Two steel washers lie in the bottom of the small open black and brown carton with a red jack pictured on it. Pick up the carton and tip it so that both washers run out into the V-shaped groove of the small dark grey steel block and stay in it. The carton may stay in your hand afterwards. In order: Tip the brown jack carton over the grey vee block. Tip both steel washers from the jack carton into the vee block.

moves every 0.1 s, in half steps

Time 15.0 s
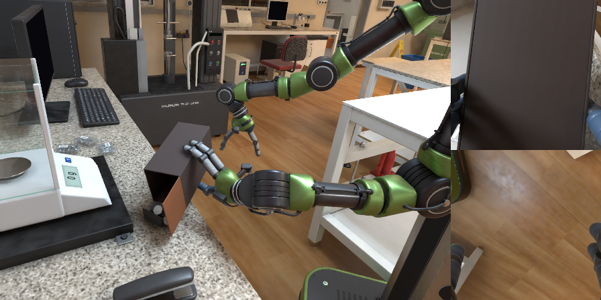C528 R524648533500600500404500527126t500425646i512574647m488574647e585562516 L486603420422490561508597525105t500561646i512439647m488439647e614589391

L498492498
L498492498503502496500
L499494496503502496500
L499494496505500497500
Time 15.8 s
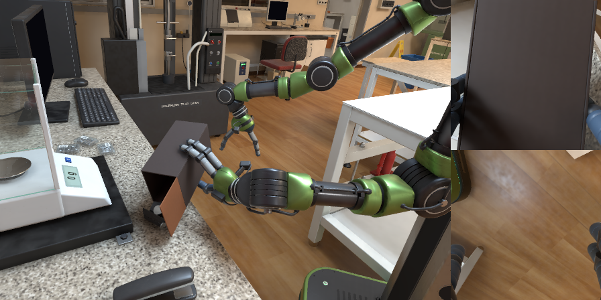C528 R524648533500600500404500527126t500425646i512574647m488574647e585562516 L485602419422491561511595528105t500561646i512439647m488439647e613589390

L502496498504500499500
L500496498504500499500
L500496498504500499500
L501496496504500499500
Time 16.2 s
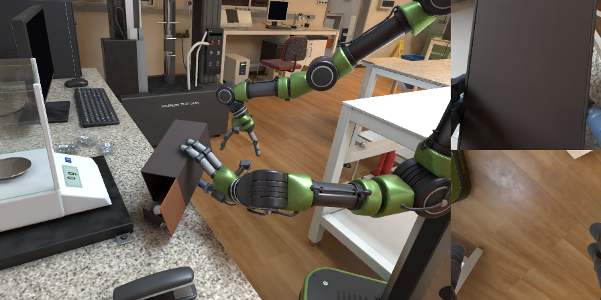C528 R524648533500600500404500527126t500425646i512574647m488574647e585562516 L485601419421490561512594531105t500561646i512439647m488439647e612589390

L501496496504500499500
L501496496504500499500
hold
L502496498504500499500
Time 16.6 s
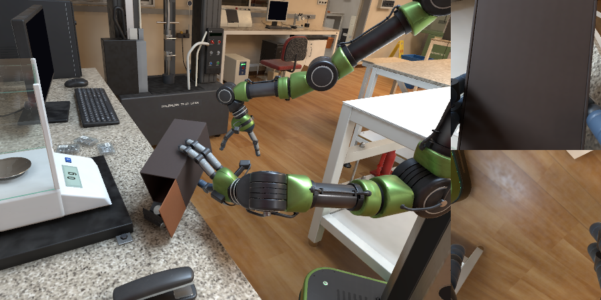C528 R524648533500600500404500527126t500425646i512574647m488574647e585562516 L485601418421490561513594533105t500561646i512439647m488439647e612589390

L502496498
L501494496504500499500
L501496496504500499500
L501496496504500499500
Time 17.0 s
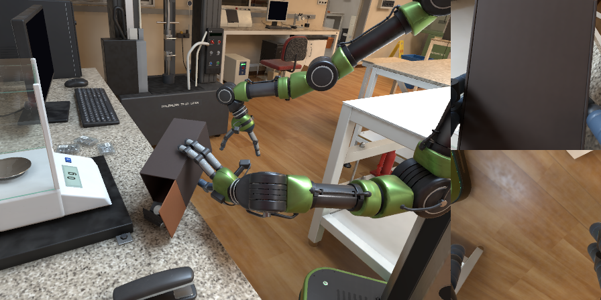C528 R524648533500600500404500527126t500425646i512574647m488574647e585562516 L485601417421489561514593535105t500561646i512439647m488439647e612589390

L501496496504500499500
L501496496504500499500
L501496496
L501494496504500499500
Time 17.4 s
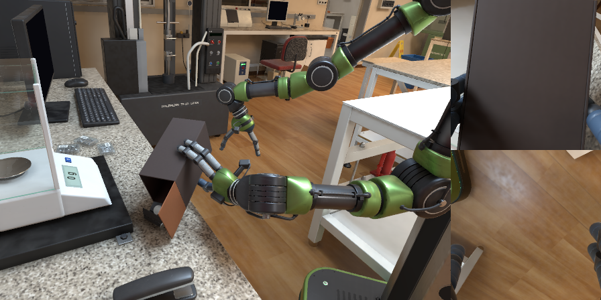C528 R524648533500600500404500527126t500425646i512574647m488574647e585562516 L484600417421488560514592537105t500561646i512439647m488439647e611589390

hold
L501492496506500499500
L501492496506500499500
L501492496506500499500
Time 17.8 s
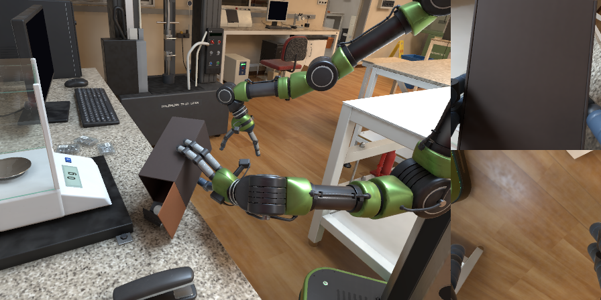C528 R524648533500600500404500527126t500425646i512574647m488574647e585562516 L484599416421487560515591540105t500561646i512439647m488439647e611589390

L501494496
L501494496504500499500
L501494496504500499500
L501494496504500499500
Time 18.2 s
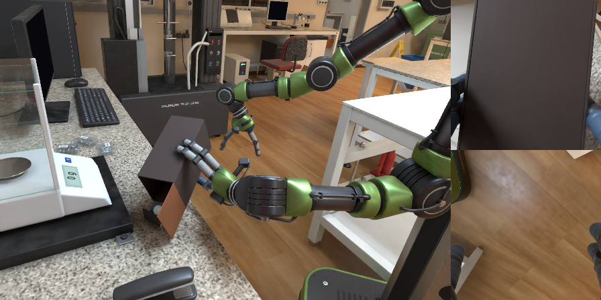C528 R524648533500600500404500527126t500425646i512574647m488574647e585562516 L484599416421486560516589542105t500561646i512439647m488439647e611589390

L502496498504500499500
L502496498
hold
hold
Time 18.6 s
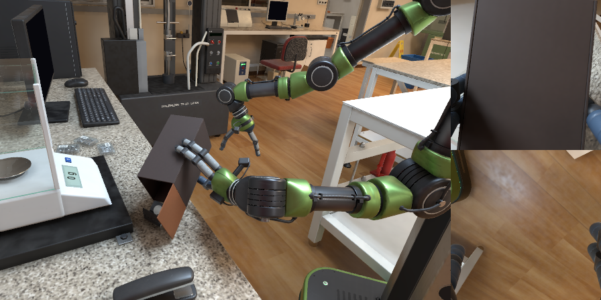C528 R524648533500600500404500527126t500425646i512574647m488574647e585562516 L484598415421485559516588544105t500561646i512439647m488439647e611589390

L504486503
L505472507498500502500
L509456524491500504500
L517450546482500507500
